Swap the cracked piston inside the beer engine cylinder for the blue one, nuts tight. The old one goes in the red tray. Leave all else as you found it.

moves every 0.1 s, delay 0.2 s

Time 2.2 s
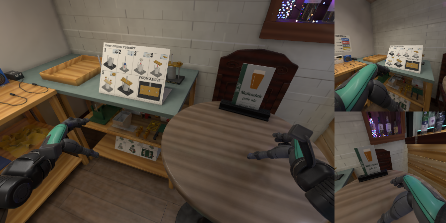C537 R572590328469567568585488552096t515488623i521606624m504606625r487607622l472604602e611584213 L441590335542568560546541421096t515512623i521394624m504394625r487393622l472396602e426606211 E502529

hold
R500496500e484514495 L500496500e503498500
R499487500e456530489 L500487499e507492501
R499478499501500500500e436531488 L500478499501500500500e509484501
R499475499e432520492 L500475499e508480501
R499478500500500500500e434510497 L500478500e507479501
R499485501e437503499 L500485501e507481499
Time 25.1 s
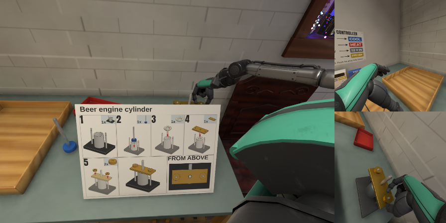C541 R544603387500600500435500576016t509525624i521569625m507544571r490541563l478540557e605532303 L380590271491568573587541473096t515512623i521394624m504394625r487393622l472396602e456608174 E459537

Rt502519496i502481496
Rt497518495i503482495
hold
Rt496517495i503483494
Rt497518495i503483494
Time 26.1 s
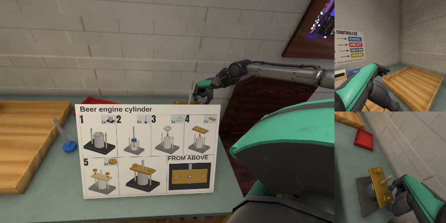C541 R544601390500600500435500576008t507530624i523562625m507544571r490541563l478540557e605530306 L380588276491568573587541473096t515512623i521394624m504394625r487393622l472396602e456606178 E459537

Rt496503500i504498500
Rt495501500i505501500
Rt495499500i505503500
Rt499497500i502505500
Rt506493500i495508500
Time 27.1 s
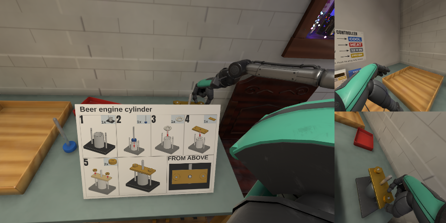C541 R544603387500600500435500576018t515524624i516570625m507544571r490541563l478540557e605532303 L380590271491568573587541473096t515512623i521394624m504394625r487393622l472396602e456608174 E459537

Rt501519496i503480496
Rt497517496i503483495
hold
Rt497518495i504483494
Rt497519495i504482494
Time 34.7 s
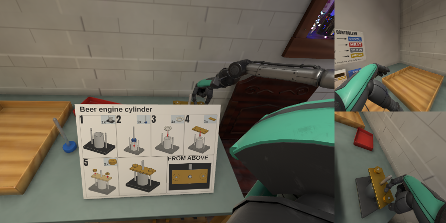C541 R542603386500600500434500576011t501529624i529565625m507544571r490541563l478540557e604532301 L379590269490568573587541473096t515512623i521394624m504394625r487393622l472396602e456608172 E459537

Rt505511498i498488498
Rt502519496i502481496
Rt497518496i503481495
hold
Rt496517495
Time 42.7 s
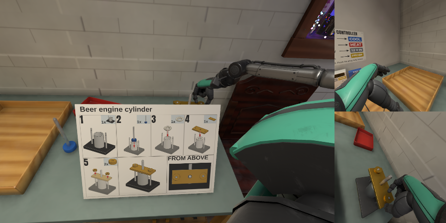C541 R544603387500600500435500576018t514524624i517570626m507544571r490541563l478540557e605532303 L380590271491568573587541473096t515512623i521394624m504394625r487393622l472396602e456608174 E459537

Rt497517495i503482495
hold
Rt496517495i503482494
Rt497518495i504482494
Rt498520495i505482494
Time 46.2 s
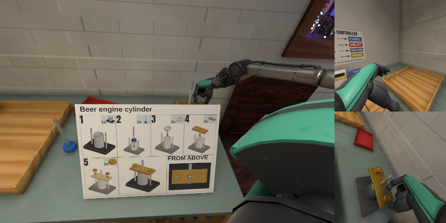C541 R544601391500600500435500576004t500532625i531559625m507544571r490541563l478540557e605530306 L380588276491568573587541473096t515512623i521394624m504394625r487393622l472396602e455606178 E459537

Rt515493500i485506500
Rt499501500i501499500
Rt503499500i498500500m500499503r500500502l500499501
Rt504499500i497501500m499499504
Rt507503500i492503500r500499503l501499503
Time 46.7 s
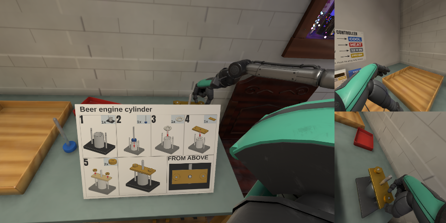C541 R544603387500600500435500576018t511524625i519569626m507544571r490541563l478540557e605532303 L380590271491568573587541473096t515512623i521394624m504394625r487393622l472396602e456608174 E459537

Rt504507500i495497500
Rt501507500i498495500
Rt501501500i500494500
hold
Rt501507498i501494498m500500499r500500499l500500499
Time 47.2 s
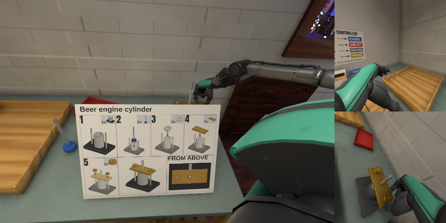C541 R544603387500600500435500576013t515527625i515568626m506543574r490540566l479539560e605532302 L380590271491568573587541473096t515512623i521394624m504394625r487393622l472396602e456608174 E459537

Rt501513497i501491497m500500497r500500497l500500497
hold
Rm500500497r500500497
Rm500500497r500500497l501501497
Rt501510497m500500497
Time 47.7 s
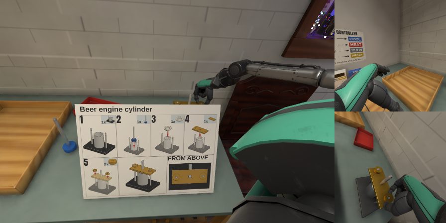C541 R542603385500600500434500576012t515528625i516566625m506543572r490540564l479539558e604532301 L379590269490568573587541473096t515512623i521394624m504394625r487393622l472396602e456608172 E459537

Rt500507498i500495499m500500497r500500497
Ri500496499m500500497r500501498l500500498
hold
hold
Rm500500501l500500501
hold
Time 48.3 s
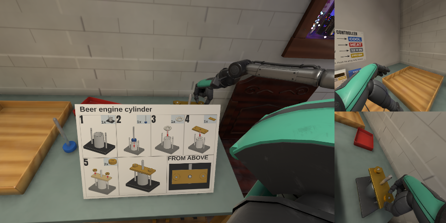C541 R544603387500600500435500576012t515528625i515566625m506544567r490541560l479540554e605532302 L380590271491568573587541473096t515512623i521394624m504394625r487393622l472396602e456608174 E459537

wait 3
Ri501493498m500500501r500500501l500500501
Rt500498500i500503500m500500502r500500502l500500502
Rt500495500i500505500m500500503r500500503
Rm500500503l500500502
Rt501497500i499503500m500500503r500500502l501500502
Rt502499500r500499502
Rm500501502l500500502
Rt501504500i500496500r500500502
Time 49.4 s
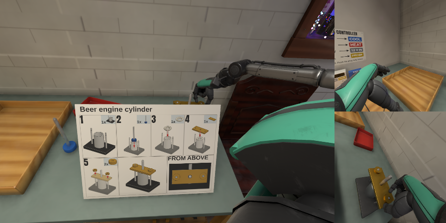C541 R544603387500600500435500576019t515523625i515571625m506543572r490541564l479540558e605532303 L380590271491568573587541473096t515512623i521394624m504394625r487393622l472396602e456608174 E459537

Rt501509499i501491499m500501502
Rt500513498i501486498
Rt498512498i502488498
Rt497510498r500500501l501500501
Rt496510498i503490498
Rt495511497i504490497m500500501
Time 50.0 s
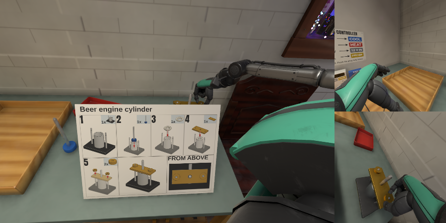C541 R544603387500600500435500576012t516528625i515565625m506544574r490541565l478540559e605532303 L380590271491568573587541473096t515512623i521394624m504394625r487393622l472396602e456608174 E459537

Rt494512498i505490497
Rt494513498i505489497
Rt495514498i504489497
Rt497515498i503488497
Rt498515498
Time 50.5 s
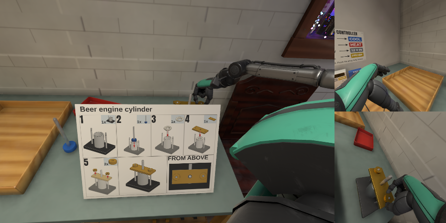C541 R544601390500600500435500576008t507530625i524562625m506544575r490541566l479540560e605530306 L380588275491568573587541473096t515512623i521394624m504394625r487393622l472396602e456606178 E459537

Rt495504499i504498500
Rt494501499i505501500
Rt494499499i505503500
Rt498497500i501505500
Rt506493500i494508500
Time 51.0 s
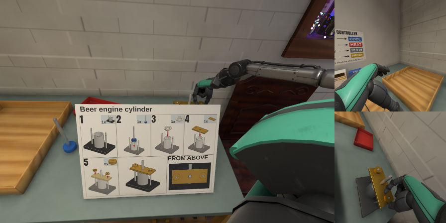C541 R544601391500600500435500576004t499533624i531560625m506544575r490541566l479540560e605530306 L380588276491568573587541473096t515512623i521394624m504394625r487393622l472396602e456606178 E459537

Rt514491500i486509500
Rt517493500i484507500
Rt513498500i489501501
Rt507505499i495494500
Rt502511498i500488498
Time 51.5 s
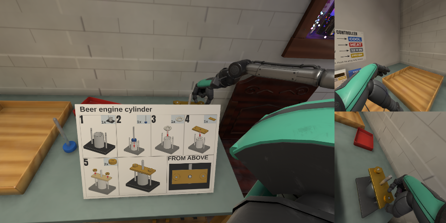C541 R544603387500600500435500576019t512524625i518571625m506544575r490541566l479540560e605532303 L380590271491568573587541473096t515512623i521394624m504394625r487393622l472396602e456608174 E459537

Rt501513498i501487498
Rt498510498
Rt496510498i502490498
Ri504490497
Rt495511498i505489497
Rt495512498i506489497
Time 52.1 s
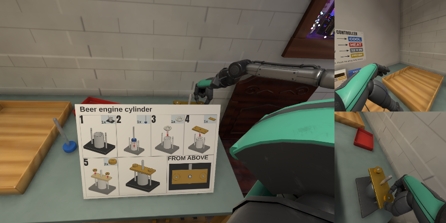C541 R544603387500600500435500576011t515528624i515565626m506544575r490541566l479540560e605532303 L380590271491568573587541473096t515512623i521394624m504394625r487393622l472396602e456608174 E459537

Rt495514498i505489497
Rt496515498i504488497
Ri502488497
Rt500514498
Rt495502500i504500500
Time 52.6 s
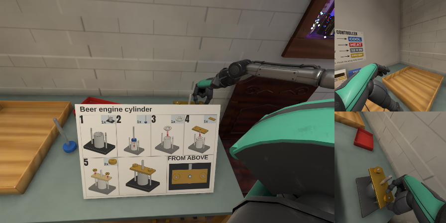C541 R544601390500600500435500576007t505531625i525562625m506544575r490541566l479540560e605530306 L380588276491568573587541473096t515512623i521394624m504394625r487393622l472396602e456606178 E459537

Rt494499500i505503500
Rt496497500i504505501
Rt503494500i498508501
Rt511491500i489509500
Rt517492500i483508500
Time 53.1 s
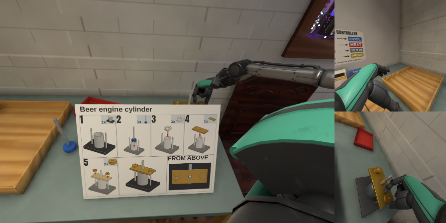C541 R544603387500600500435500576005t497533625i532561625m506544575r490541566l479540560e605532303 L380590271491568573587541473096t515512623i521394624m504394625r487393622l472396602e456608174 E459537

Rt515495499i486503499
Rt510502499i493497499
Rt504509499i499490499
Rt501513498i501487498
Rt498511498
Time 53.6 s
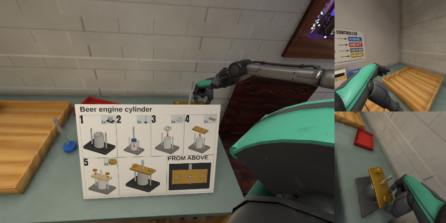C541 R544603387500600500435500576017t515525624i515570625m506544575r490541566l479540560e605532303 L380590271491568573587541473096t515512623i521394624m504394625r487393622l472396602e456608174 E459537

Rt497510498i502491498
Rt496510498i503491498
Rt496511498i505490498
Rt495512497i505490497
Rt495513498i506489497
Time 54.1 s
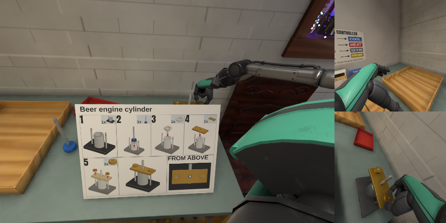C541 R544601390500600500435500576011t514529625i516565625m506544575r490541566l479540560e605530306 L380588276491568573587541473096t515512623i521394624m504394625r487393622l472396602e456606178 E459537

Rt495514498i504488497
Rt497515498i503488497
Rt499515498
Rt496504500i504499501
Rt495500500i505502501
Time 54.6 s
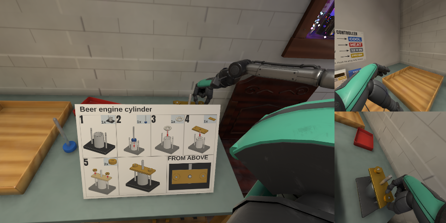C541 R544601390500600500435500576006t504531625i526560625m506544575r490541566l479540560e605530306 L380588276491568573587541473096t515512623i521394624m504394625r487393622l472396602e456606178 E459537

Rt496498500i505504501
Rt500496500i500506500
Rt508492500i492509500
Rt515491500i485508500
Rt517493500i485506500
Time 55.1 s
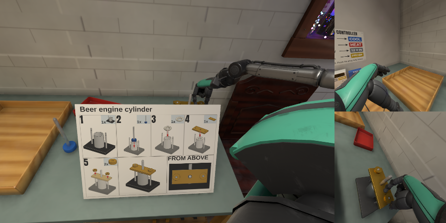C541 R542603386500600500434500576007t497532625i532562626m506544575r490541566l479540560e604532302 L379590269490568573587541473096t515512623i521394624m504394625r487393622l472396602e456608172 E459537

Rt512499499i490500499
Rt506507499i497493499
Rt502512498i501488498
Rt498512498i502488498
hold
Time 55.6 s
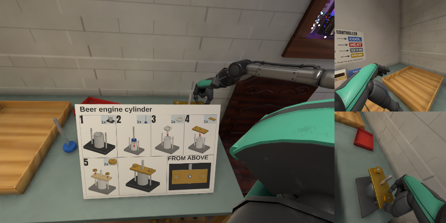C541 R544603387500600500435500576016t516526624i515569625m506544575r490541566l479540560e605532302 L380590271491568573587541473096t515512623i521394624m504394625r487393622l472396602e456608174 E459537

Rt497510498i502491498
Rt496511497i503490497
Rt495512497i505490497
Rt494513498i505489497
Rt495514498i505489497
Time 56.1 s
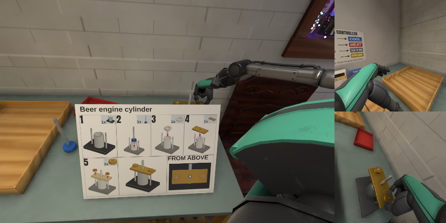C541 R544601390500600500435500576011t514528625i517565625m506544575r490541566l479540560e605530306 L380588276491568573587541473096t515512623i521394624m504394625r487393622l472396602e456606178 E459537

Rt496515498i503488497
Rt498515498i502488497
Rt495505500i504498501
Rt495502500i504502501
Rt495500499i505504500
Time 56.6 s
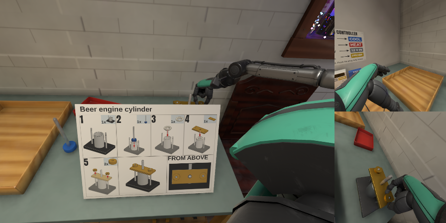C541 R544601390500600500435500576005t503532625i527559625m506544575r490541566l479540560e605530306 L380588276491568573587541473096t515512623i521394624m504394625r487393622l472396602e456606178 E459537

Rt498498499i503505500
Rt505494500i496508500
Rt513491500i488509500
Rt517492500i483507500
Rt514497500i488502500
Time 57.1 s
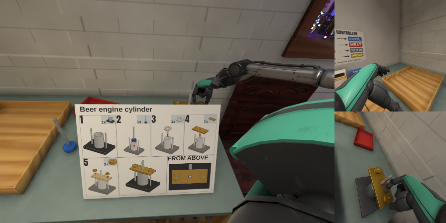C541 R542603386500600500434500576011t500530625i530566625m506544575r490541566l479540560e604532301 L379590269490568573587541473096t515512623i521394624m504394625r487393622l472396602e456608172 E459537

Rt508503499i494496499
Rt503510498i499489498
Rt501513498i501487498
Rt497511498
Ri502490498
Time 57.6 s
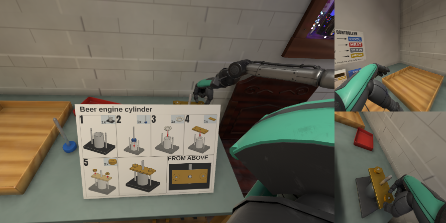C541 R542603386500600500434500576014t516527624i515567625m506544575r490541566l479540560e604532302 L379590269490568573587541473096t515512623i521394624m504394625r487393622l472396602e456608172 E459537

Rt496510498i503490498
Rt495511498i505490497
Rt494513498i505489497
Rt494514498i505489497
Rt496515498i504488497
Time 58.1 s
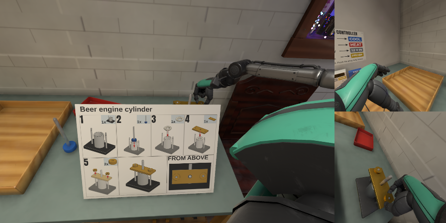C541 R544601390500600500435500576011t513528625i518565625m506544575r490541566l479540560e605530306 L380588276491568573587541473096t515512623i521394624m504394625r487393622l472396602e456606178 E459537

Rt497515498i503488497
Rt499515498i501488497
Rt495503499i504499500
Rt494500499i504503500
Rt495498500i503505501
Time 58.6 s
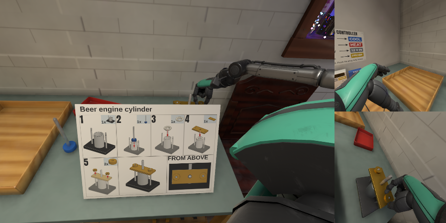C541 R544601390500600500435500576004t502533625i528559625m506544575r490541566l479540560e605530306 L380588276491568573587541473096t515512623i521394624m504394625r487393622l472396602e456606178 E459537

Rt501494500i499507500
Rt510492500i491509500
Rt517492500i485508500
Rt516494499i485505500
Rt510500499i491498500
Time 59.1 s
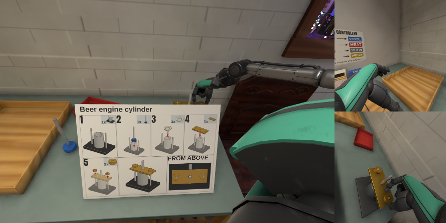C541 R542603386500600500434500576013t503528625i526568625m506544575r490541566l479540560e604532301 L379590269490568573587541473096t515512623i521394624m504394625r487393622l472396602e456608172 E459537

Rt504507499i497492499
Rt501512498i501487498
Rt498511498i502488498
hold
Rt497510498i503490497
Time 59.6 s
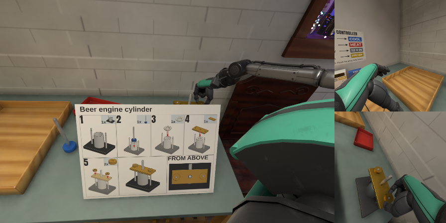C541 R542603386500600500434500576012t516528624i515566625m506544575r490541566l479540560e604532302 L379590269490568573587541473096t515512623i521394624m504394625r487393622l472396602e456608172 E459537

Rt496511498i504490497
Rt495512498i505490497
Rt495513498i505489497
Rt496514498i505489497
Rt497514499i503488498
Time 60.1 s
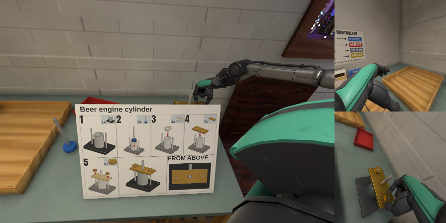C541 R544603387500600500435500576010t510529624i520564625m506544575r490541566l479540560e605532302 L380590271491568573587541473096t515512623i521394624m504394625r487393622l472396602e456608174 E459537

Rt499514499i502488498
Rt496504500i504498501
Rt495501499i505502500
Rt495499499i505504500
Rt499496500i501506500
